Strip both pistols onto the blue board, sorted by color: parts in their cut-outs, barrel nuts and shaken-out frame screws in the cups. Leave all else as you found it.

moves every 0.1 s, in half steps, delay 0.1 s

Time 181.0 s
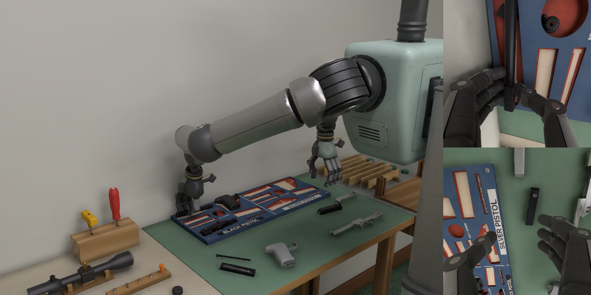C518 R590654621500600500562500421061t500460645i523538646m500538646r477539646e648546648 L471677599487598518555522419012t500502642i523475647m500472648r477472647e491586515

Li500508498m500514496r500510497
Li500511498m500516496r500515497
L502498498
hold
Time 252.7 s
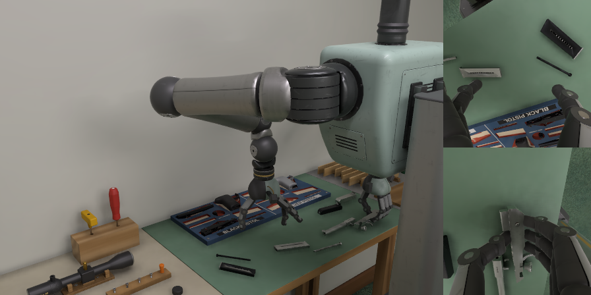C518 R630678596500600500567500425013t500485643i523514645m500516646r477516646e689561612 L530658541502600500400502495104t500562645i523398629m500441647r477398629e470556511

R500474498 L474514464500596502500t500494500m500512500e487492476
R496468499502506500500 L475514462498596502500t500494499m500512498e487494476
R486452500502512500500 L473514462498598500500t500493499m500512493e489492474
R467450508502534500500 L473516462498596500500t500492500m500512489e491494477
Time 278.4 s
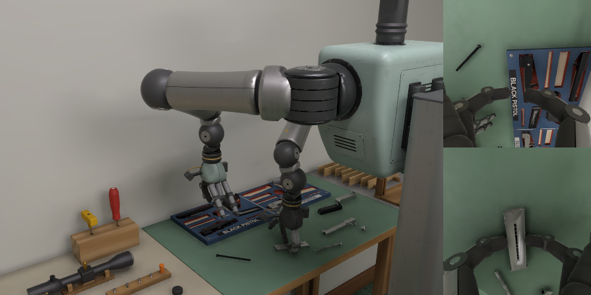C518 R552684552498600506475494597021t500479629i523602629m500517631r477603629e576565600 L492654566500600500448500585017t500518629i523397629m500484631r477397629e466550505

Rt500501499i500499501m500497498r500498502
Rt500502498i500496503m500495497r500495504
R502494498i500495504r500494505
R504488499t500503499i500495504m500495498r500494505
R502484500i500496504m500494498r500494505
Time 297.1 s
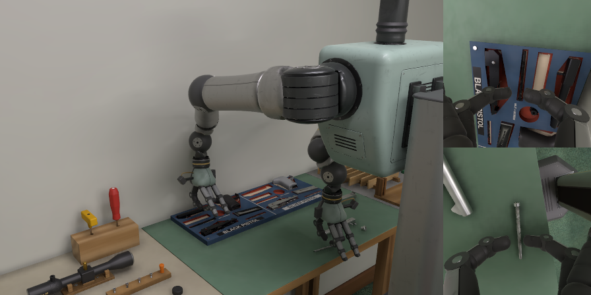C518 R583680552500600500544500410016t500482629i523602629m500516631r477601631e606579616 L484668585503598480438518576015t500517629i523398629m500485631r477398630e491558536

L503466496
L500478498r500498498
hold
L503498496
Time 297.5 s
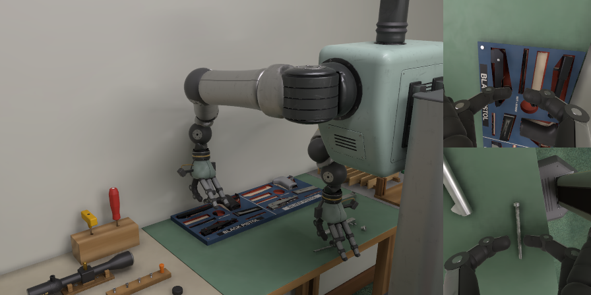C518 R583680552500600500544500410016t500482629i523602629m500516631r477601631e606579616 L484662585503598480438517577015t500517629i523398629m500485631r477399631e489554535

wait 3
Lt500506507i500504503m500493506r500502501
Lt500522516i500512510m500475516r500509507
Lt500544518i500522514m500460517r500519512
Lt500550511i500524514m500453510r500522512
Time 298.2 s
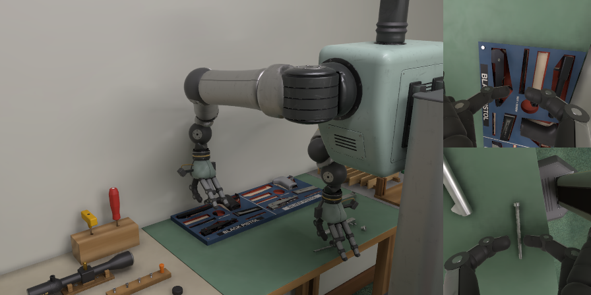C518 R583680552500600500544500410016t500482629i523602629m500516631r477601631e606579616 L484662585503598480438518576027t500523635i523401632m500478637r477403634e488554535

Li500519510
hold
Lt500512497m500489498r500503500
Lm500493499
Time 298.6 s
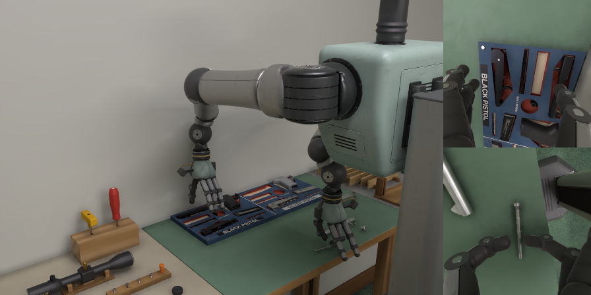C518 R583680552500600500544500410016t500482629i523602629m500516631r477601631e606579616 L484662585503598480438518576119t500570647i523424646m500433648r477425647e488554535

hold
R503500496 Lt500498499i500503500m500504500r500503500
R503502494 Lt500494500i500507500m500509500r500506500
R505506495 Lt500490500i500510500m500512500r500509500
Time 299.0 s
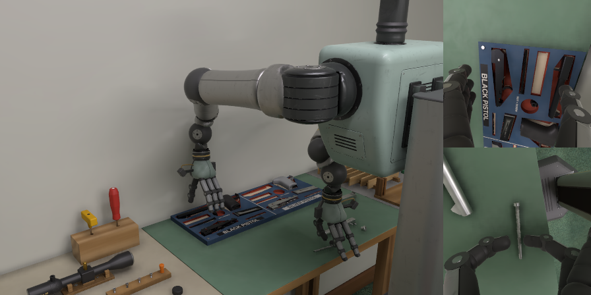C518 R583680552500600500544500410016t500482629i523602629m500516631r477601631e606579616 L484662585503598480438518576126t500574645i523426647m500427647r477427647e488554535

R505506495 Lt500489500i500511500m500511500r500510500
R505506495500502500500 Lt500491500i500511500m500510500r500511500
R503508496 Lt500492500i500511500m500511500r500511500
R502508498 Lt500494500i500511500m500511500r500511500
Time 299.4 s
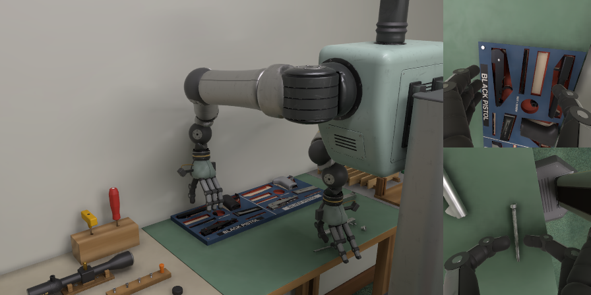C518 R584682551500600500544500410016t500482629i523602629m500516631r477601631e606581615 L484662585503598480438518576104t500563645i523439647m500441647r477439647e488554535

R502508498 Lt500494500i500511500m500511500r500511500
R500508498 Lt500494500i500511500m500511500r500511500
R500508498 Lt500493500i500511500m500511500r500511500
R502508498 Lt500492499i500511500m500511500r500511500
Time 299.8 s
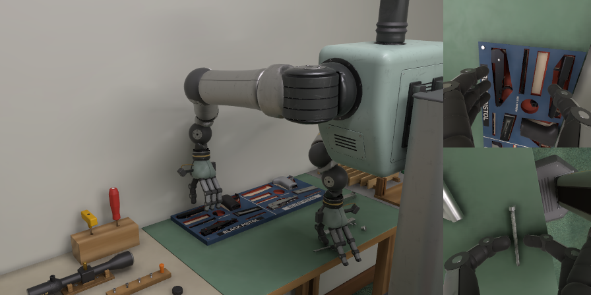C518 R584684551500600500543500410016t500482629i523602629m500516631r477601631e607582615 L484662585503598480438518576085t500556646i523452647m500454647r477452647e488554535

R502508498 Lt500490499i500511500m500512500r500512500
R500508498 Lt500490500i500512500m500512500r500512500
R500498498m500501501 Lt500490500i500512500m500512500r500512500
Lt500490500i500510500m500505500r500506500
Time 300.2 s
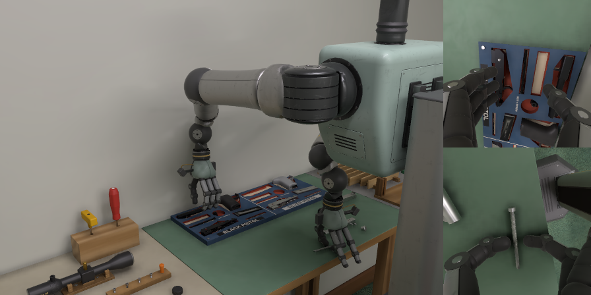C518 R584685551500600500544500410016t500482628i523602629m500516630r477601631e607583614 L484662585503598480438518576063t500548645i523464647m500467647r477465647e488554535

Lt500490500i500505500m500505500r500506500
Lt500489500i500504500r500504500
Lt500488500
Lt500498499i500503499m500502499
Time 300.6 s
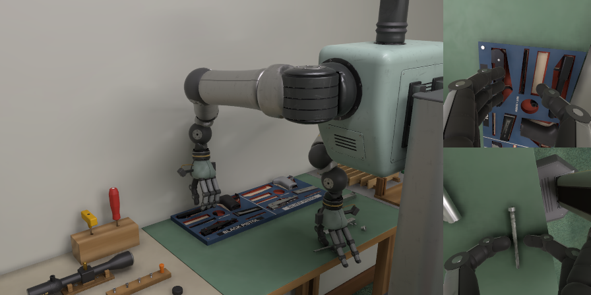C518 R584685551500600500543499410017t500482629i523602629m500516630r477601631e607583614 L484662585503598480438518576045t500537645i523473647m500474647r477473647e489554535

Lt500496499i500503499m500503499r500504499
R502500500 Lt500498500i500500499m500500499r500501500
Lt500495500i500499500m500499500
Lr500499500
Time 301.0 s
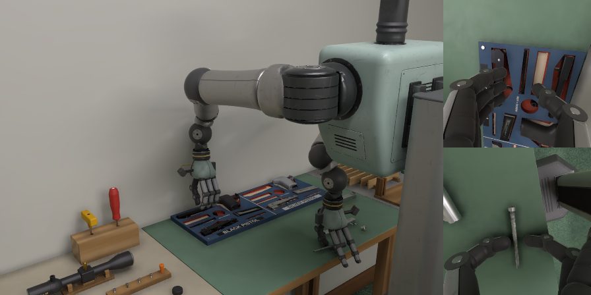C518 R584685551500600500543499410017t500482629i523602629m500516630r477601631e607583614 L484662585503598480438518576037t500532645i523476646m500476646r477476646e488554535

R500502498 Lt500498499i500501500m500501500r500501499
Lt500496499i500503500m500503500r500503499
Lt500499500i500499500m500499500r500499500
Rt500503500m500497500 Lt500497500i500501500m500501500r500501500
Rt500505500m500495500 Lt500500501i500498501m500498501r500498501
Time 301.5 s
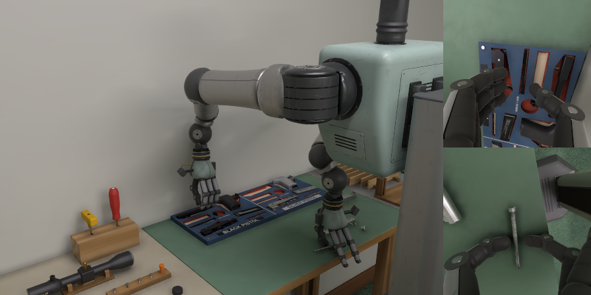C518 R584685551500600500543500410017t500482628i523602629m500516630r477601631e607583614 L484662585503598480438518576032t500527644i523477646m500477646r477477646e489554535

hold
Rm500496501 Li500499500m500499500
Rt500503501m500496501
Rt500503501m500496501
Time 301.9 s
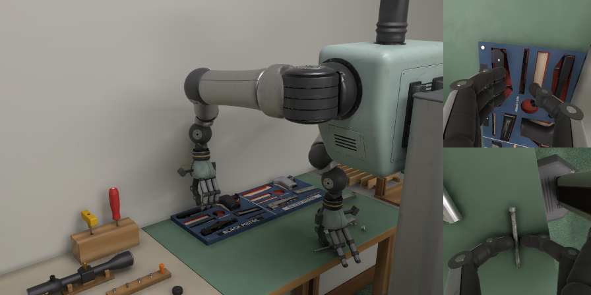C518 R584685551500600500543500410008t500486628i523602629m500512630r477601631e607583614 L484662585503598480438518576034t500527645i523475647m500475647r477475647e489554535

Rm500496500
Rt500504500m500495500
Rt500504500m500495500
Rt500499500m500499500
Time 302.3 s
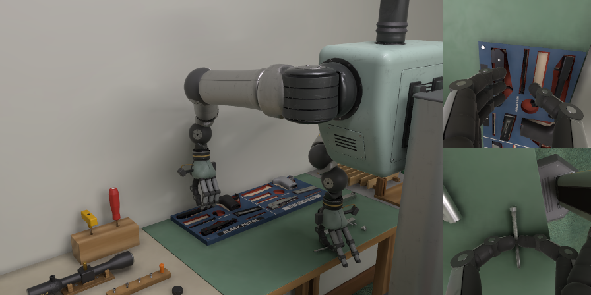C518 R584685551500600500543500410002t500489629i523602629m500508630r477601631e607583614 L484662585503598480438518576034t500527645i523475646m500475646r477475647e489554535

Rt500500499i500498502m500497498r500500499
Rt500501498i500494505m500496497r500497502
R502500498t500503499m500495498r500495504
R502494498t500503499i500494505m500496498r500496503
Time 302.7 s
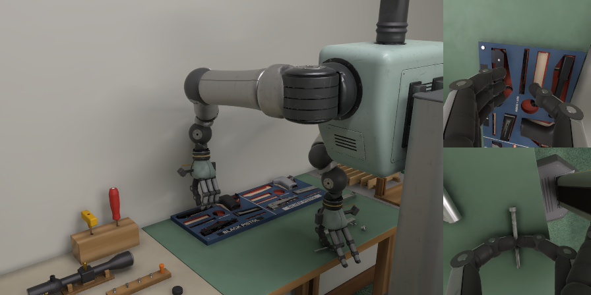C518 R584685551500600500543500410000t500489628i523601631m500507630r477599633e607583614 L484662585503598480438518576034t500527645i523475646m500475646r477475647e489554535

R502486498i500494505r500498501
R500480498i500494505m500496498
R500476498t500503498m500495497r500501500
R500474498r500501500
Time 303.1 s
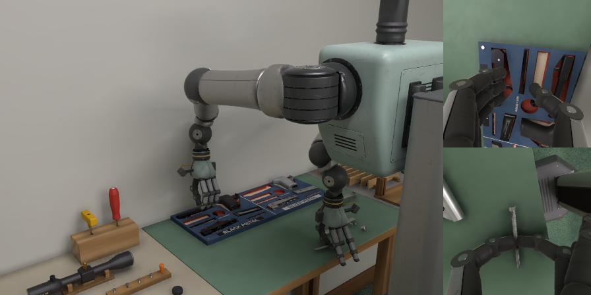C518 R584683551500600500543500410000t500489628i523594637m500506630r477590639e607581615 L484662585503598480438518576034t500527645i523475646m500475646r477475647e488554535

R502478498
Ri500498501r500498501
hold
hold
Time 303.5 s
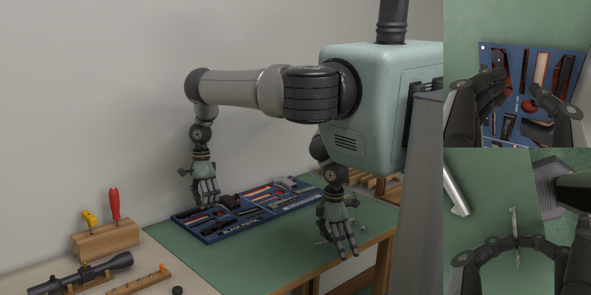C518 R584679551500600500543499410000t500489628i523590639m500506630r477590640e606579616 L484662585503598480438518576034t500527645i523475646m500475646r477475647e488554535

Ri500496502
R500496498i500495503
R500488498
R498478500i500495503
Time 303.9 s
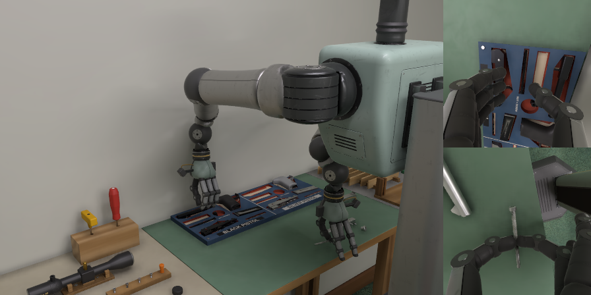C518 R584678551500600500543499410000t500489628i523587641m500506630r477585643e606579616 L484662585503598480438518576034t500527645i523475646m500475646r477475647e488554535

R492462513
R483450534500498498500
R466452572499494496500
R450464606495492495500e550430537
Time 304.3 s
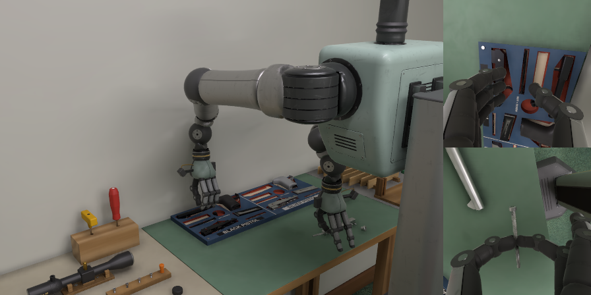C518 R582671555501600500544499410000t500489628i523582644m500506630r477584643e606573618 L484662585503598480438518576034t500527645i523475646m500475646r477475647e488554535

R439476625493492495500
R434484631495492493500
R437492629495490493500
R432498630495490495500
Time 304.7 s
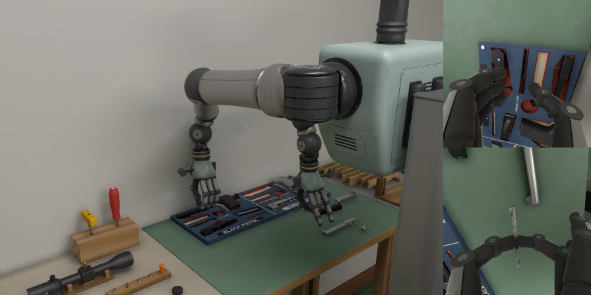C518 R570666580505600496550494413000t500489628i523582644m500506630r477584643e615560624 L484662585503598480438518576034t500527645i523475646m500475646r477475647e489554535

R435504625495492495500e467486492
R438508621495492495500e444490484
R443512613497492496500e432502477
R446518606496492497500e422506467
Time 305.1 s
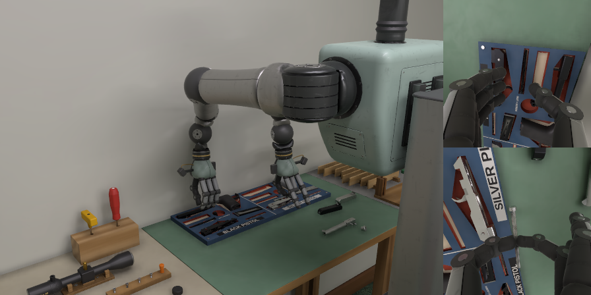C518 R555667609510599492555487418000t500489628i523582644m500506630r477584643e609556623 L484662585503598480438517576034t500527645i523475646m500475646r477475647e488554535

R454526591496494497500
R464538574498494498500
R476540545
R489530521
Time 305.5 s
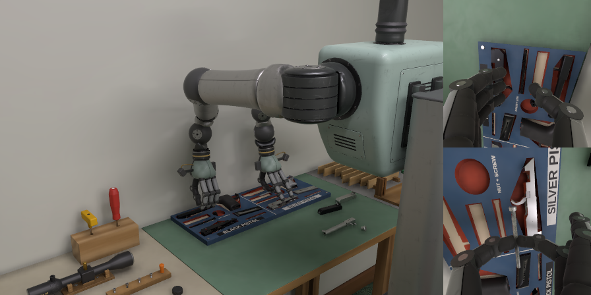C518 R545673630514598489559483421000t500489628i523582644m500506630r477584643e593561615 L484662585503598480438518576034t500527645i523475646m500475646r477475647e488554535

R499518504
hold
R504500499
hold
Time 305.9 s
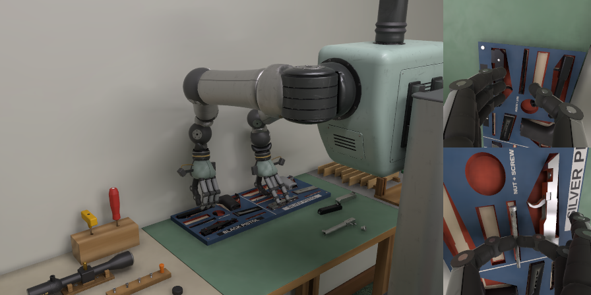C518 R543678633514598489560483422000t500489628i523582644m500506630r477584643e589565611 L484662585503598480438518576034t500527645i523475646m500475646r477475647e488554535

hold
hold
hold
R506498497
hold
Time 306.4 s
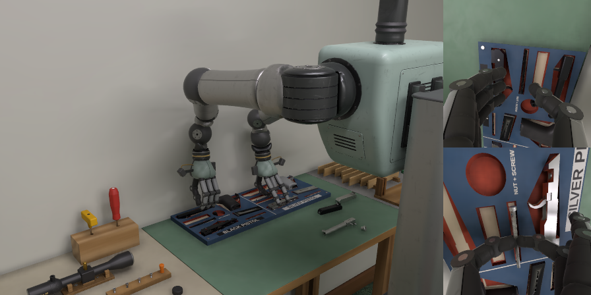C518 R543678633514598490560483422000t500489628i523582644m500506630r477584643e589565611 L484662585503598480438518576034t500527645i523475646m500475646r477475647e488554535

hold
hold
R504502497500498500500
R506506497500496500500
R506510497
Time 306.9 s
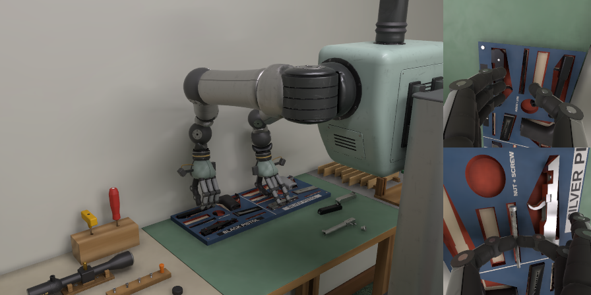C518 R543678633514599490560483422000t500489628i523582644m500506630r477584643e589565611 L484662585503598480438518576034t500527645i523475646m500475646r477475647e488554535

R504510499
R502506498
R503500496
R501498494
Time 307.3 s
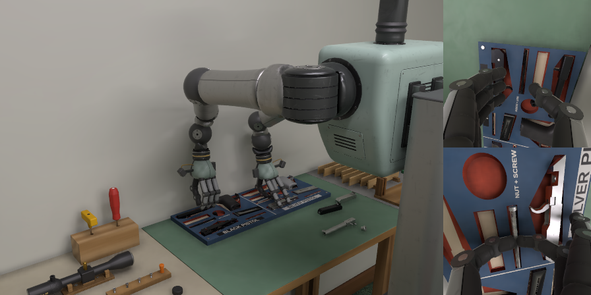C518 R544681633514598490561483423000t500489628i523582644m500506630r477584643e588567610 L484662585503598480438518576034t500527645i523475646m500475646r477475647e488554535

R499496494
R499496494
hold
hold
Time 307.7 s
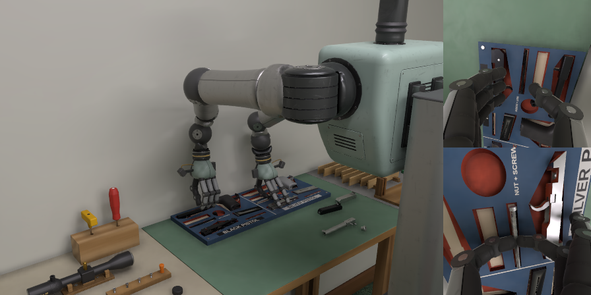C518 R543681633514598490561483423000t500489628i523582644m500506630r477584643e588567609 L484662585503598480438518576034t500527645i523475646m500475646r477475647e488554535

hold
Rt500502499m500497498r500502499
R503496496t500501500m500499500r500501500
R503494496t500499500m500501500
R504494499
R504494499t500498500m500502500
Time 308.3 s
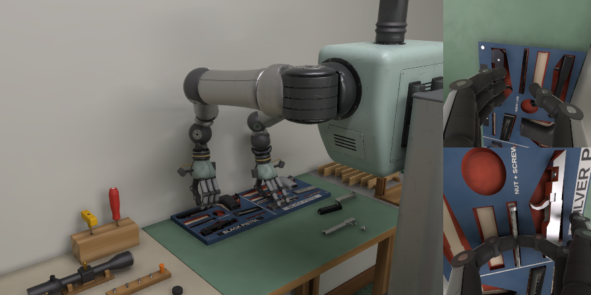C518 R543681632514598490561483423000t500489629i523582644m500507630r477585643e588567610 L484662585503598480438518576034t500527645i523475646m500475646r477475647e488554535

R503492496t500498500i500501499m500502500
R503482496t500494500i500511493m500507500r500509494
R504472497i500512492m500507500r500510493
R504462497t500496500i500513491
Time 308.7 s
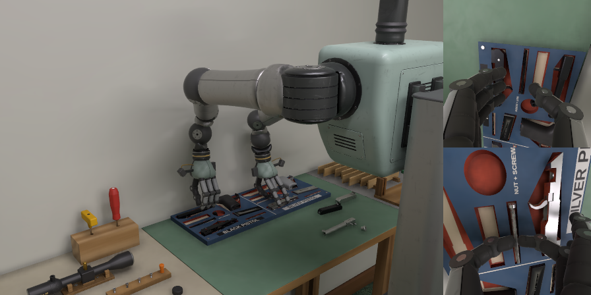C518 R543679633514598490561483423003t500488629i523582644m500508630r477585642e588566610 L484662585503598480438518576034t500527645i523475646m500475646r477475647e488554535

R504456497i500512491r500508494
R504466497i500510493r500509493
R502478498
R503490496i500503497r500505496
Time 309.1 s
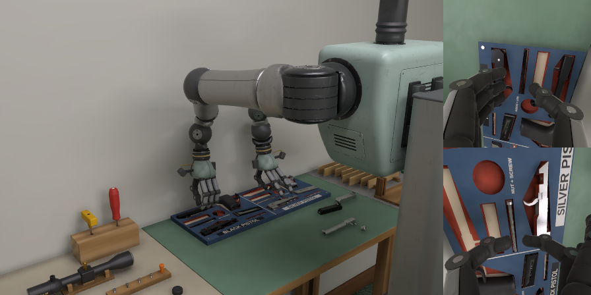C518 R543671633514599490561484422014t500483628i523599632m500515630r477598634e591560614 L484662585503598480438518576034t500527645i523475646m500475646r477475647e488554535

hold
Ri500503498
Rr500501499
R502494498
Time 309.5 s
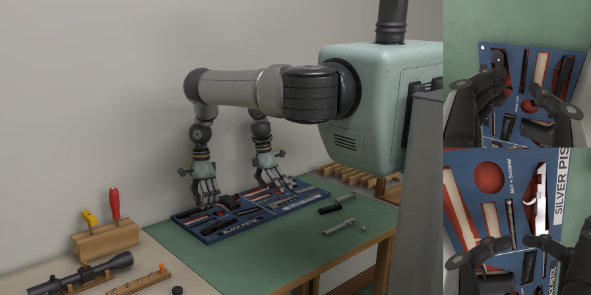C518 R543670632514599490561483423014t500483628i523599632m500515630r477602630e592559614 L484662585503598480438518576034t500527645i523475646m500475646r477475647e488554535

R502482498i500501499
R503470496
R503464496
R503466496
